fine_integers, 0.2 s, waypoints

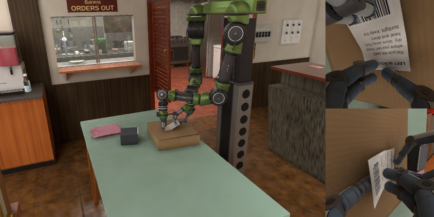R 335 -5 115, 71 -5 -70, 70 -6 71, 12, tips 0 -16 146, 12 13 146, -12 14 147. L 427 -17 94, -17 -39 -90, 35 84 -43, 5, tips 0 11 145, 12 -11 147, -12 -11 147. Base. Camera 1014 1478 805, -34 -88 -34, -93 37 -2
33481,-491,11501,18202,16731,7034,1242,0,-1593,14596,1151,1323,14617,-1152,1396,14689,42661,-1730,9383,-5837,-29234,6543,526,0,1126,14530,1151,-1110,14697,-1152,-1111,14703,0,0,0

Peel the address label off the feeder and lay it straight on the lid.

32206,-403,12359,18210,16750,7010,1167,0,-1542,14592,1152,1418,14610,-1151,1383,14693,42614,-1708,9024,-5840,-29235,6543,1479,0,2127,14895,1151,-1155,14673,-1152,-1158,14678,-4,-3,0
